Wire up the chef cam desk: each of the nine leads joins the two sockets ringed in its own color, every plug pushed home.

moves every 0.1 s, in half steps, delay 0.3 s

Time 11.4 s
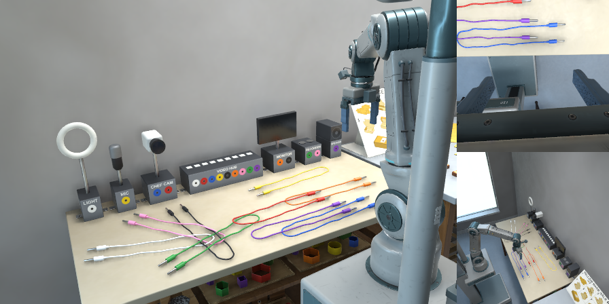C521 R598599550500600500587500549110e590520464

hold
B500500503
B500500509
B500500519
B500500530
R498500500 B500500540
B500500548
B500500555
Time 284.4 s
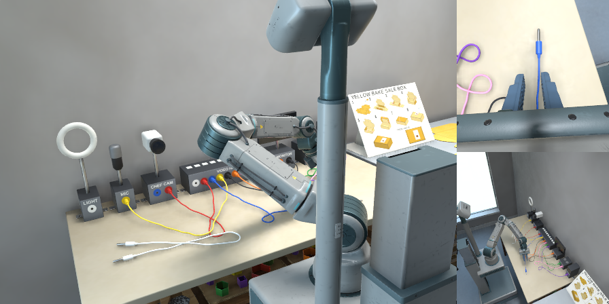C521 R585650563548587509519500402022e491583502

hold
hold
hold
hold
R504506499
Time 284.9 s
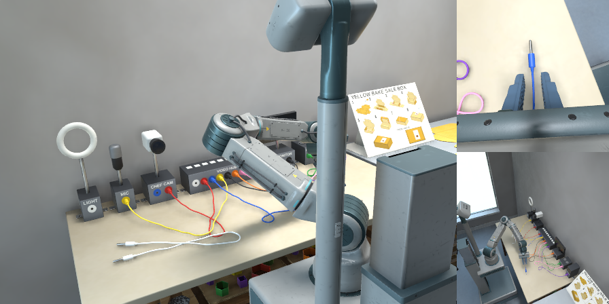C521 R590654562548587508517500401022e493583506

R508514501
R513524504
R517532506
R523540505
R527546504
R525548505502502500500
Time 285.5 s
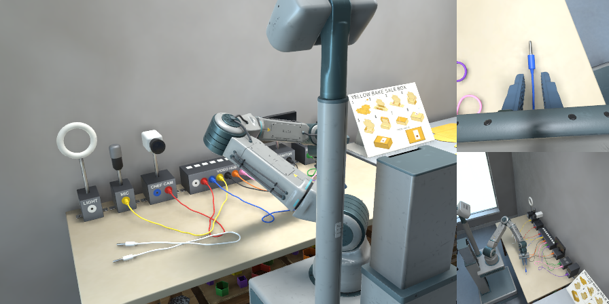C521 R592658563548587508517500401022e495584509

R521544505
R515538504e512514527
R510530503
R506522501
R504514501
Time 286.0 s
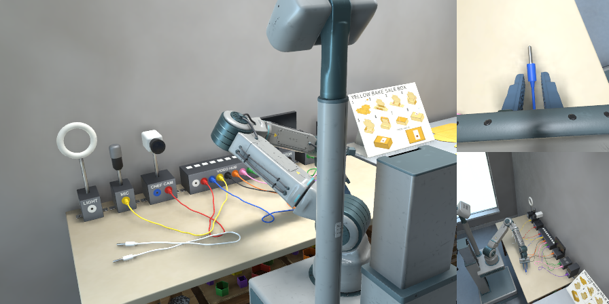C521 R598670564549587508516500401022e500586518

hold
hold
R500502500500500500478
hold
hold
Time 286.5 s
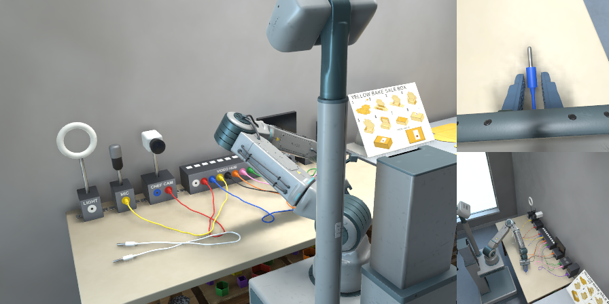C521 R599674564549587508516500401022e501587520

hold
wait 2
R500488502
R498470502
R486446500500498500500
R467430499500496500500
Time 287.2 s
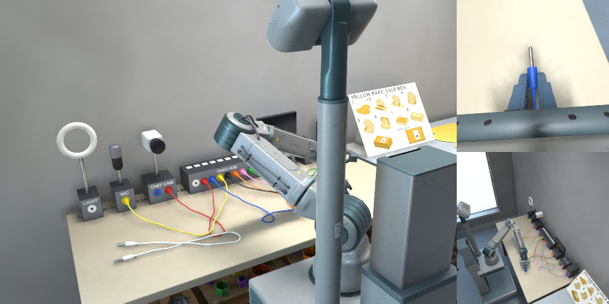C521 R599673564549587508516500401012e500586519

R435424499500488500500
R407428501500478500500e450488402
R387442502500468498500
R379460501500460498500
R375476500500456500500
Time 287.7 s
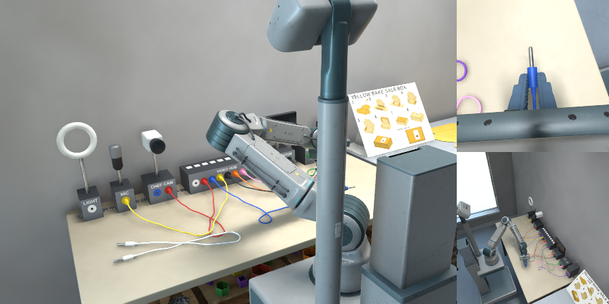C521 R583654565547587514528501404012e493582503

R373488500500454500500
R369496502498454500500e488494403
R369500502498454500500e494498412
R369500501500454500500e501494419
R367500501500454502500e508488428
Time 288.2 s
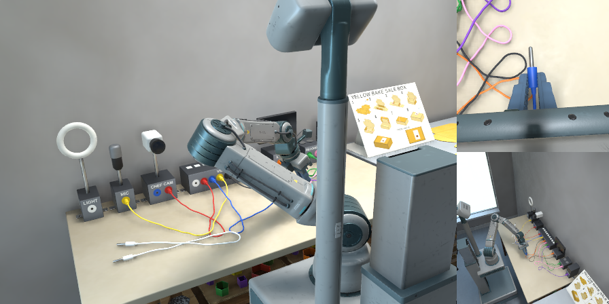C521 R553649565540587530560500420012e486579473

R367500501500454502500
R367500501500454500500
R367500501500454500500
R367500501500454502500e512488474
R367500501500454502500
